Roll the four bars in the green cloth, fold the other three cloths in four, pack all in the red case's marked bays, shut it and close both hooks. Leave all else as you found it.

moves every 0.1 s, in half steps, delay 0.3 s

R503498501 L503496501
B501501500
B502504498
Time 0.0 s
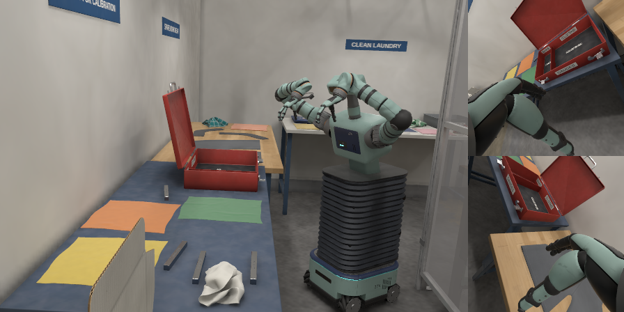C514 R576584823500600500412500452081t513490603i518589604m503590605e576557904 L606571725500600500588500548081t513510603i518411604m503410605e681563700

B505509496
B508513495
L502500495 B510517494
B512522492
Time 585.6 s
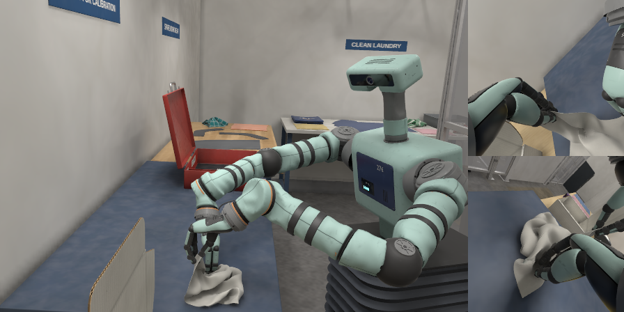C514 R491633490500600499507499400000t513534605i518551604m503540606e530584573 L483613464474596498596526507000t510466605i519462604m505459606e582596435

Rt500509496i500496499m501494498
Rt501512494i500494498m501493497
Ri500494498
Rm500496498
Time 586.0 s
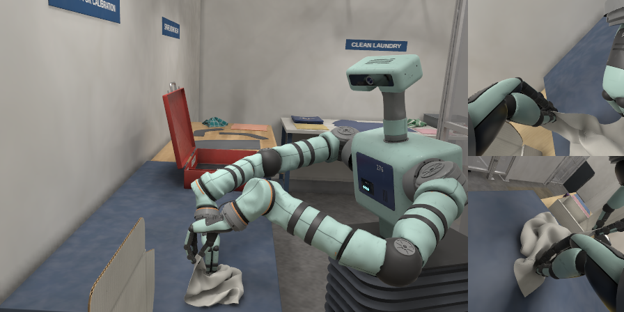C514 R491633491500600499507499400000t514539604i518551605m504540605e530584573 L483613464474596498596526507000t510466605i519462604m505459606e582596435

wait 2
R502494506t500506497i499495499m500499499
R502486506503502501500t499499500i499496500m500504501e499486498
R501480504t499490502i500497501m500510502e501482497
R501478504500502500500t499489502m500510501e502488495
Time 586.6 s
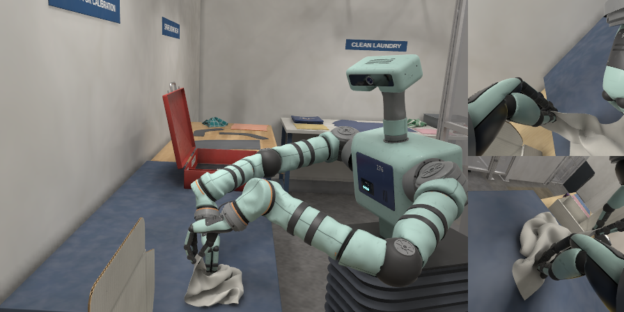C514 R491634490501600499507499400000t514543602i518550604m504536604e530584573 L483613464474596498596526507000t510466605i519462604m505459606e582596435

R504484505500504500500t499487502i500501501m500510501e501496497
R503494507500504500500t499494501i500499500
R501498508500504500500t500492500i500505500m500508501
R501498508500506500500t500498500i500502500m500503501
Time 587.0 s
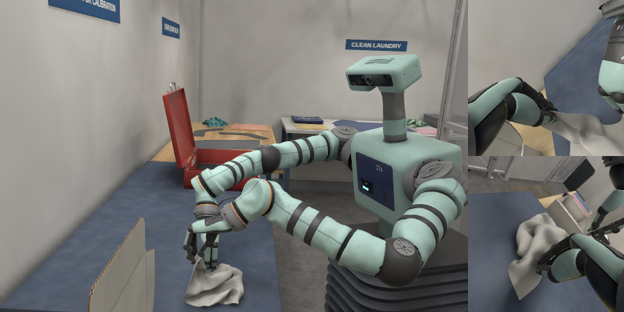C514 R491631491500600500505500400000t514536604i518549605m504543604e529581573 L483613464474596498596526507000t510466605i519462604m505459606e582596435

R502496510500506500500t500493500i500507500m500507500
R504496509500506500500t500498500i500502500m500502500
R502498510500506500500t500493500i500507500m500507500
R503498512500506500500t500498500i500502500m500502500
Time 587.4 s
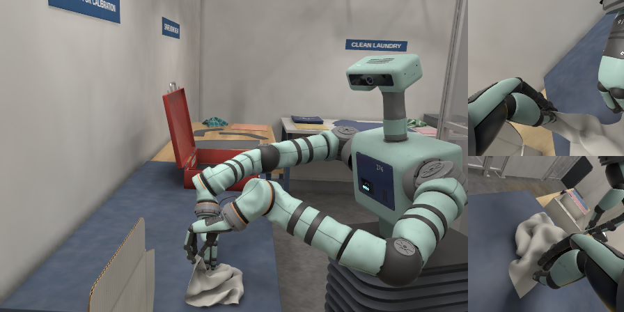C514 R490630491500600500502500400011t513527604i518551605m504551605e528581575 L483613464474596498596526507000t510466605i519462604m505459606e582596435

R504498509498504501500t500493500i500507500m500507500
R501498508498504501500t500498500i500501500m500502500
R501498508500504500500t500493500i500506500m500506500
Rt500495500
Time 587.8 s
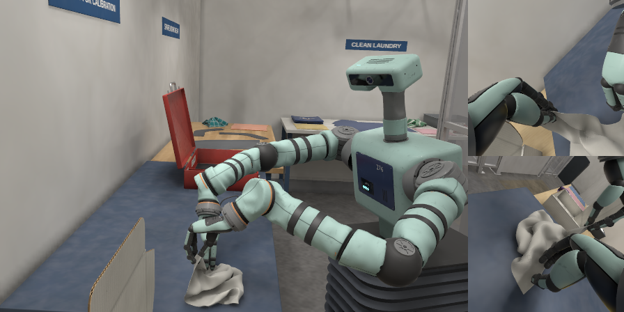C514 R490630493500600500497500400022t513522604i518557605m504557605e527580578 L483613464474596498596526507000t510466605i519462604m505459606e582596435

R503500503
R503504503
R501508504
R501510504
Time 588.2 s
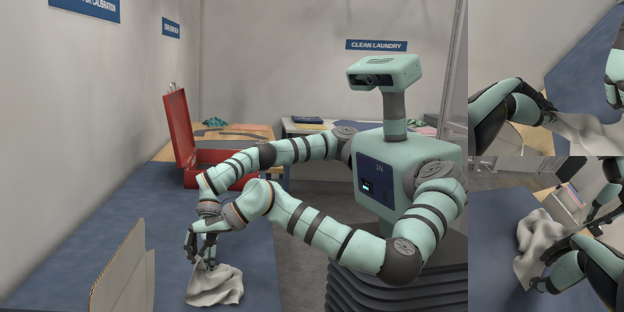C514 R490631494500600500495500400031t513518604i518561605m504561605e526580580 L483613464474596498596526507000t510466605i519462604m505459606e582596435

R503510503
R503508503
R504506505
hold
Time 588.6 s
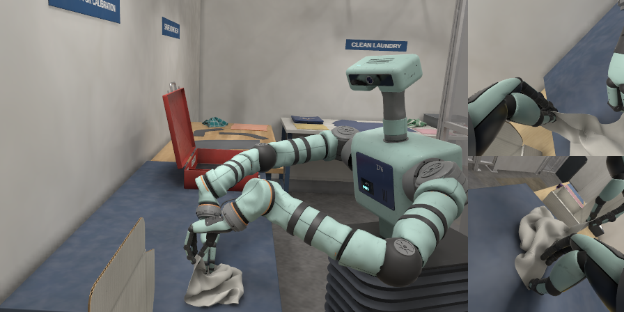C514 R490633494500600500495500400036t512515604i518563605m504563605e527582580 L483613464474596498596526507000t510466605i519462604m505459606e582596435

hold
hold
Rt500504500i500498500m500497500
Rt500506500i500495500m500495500
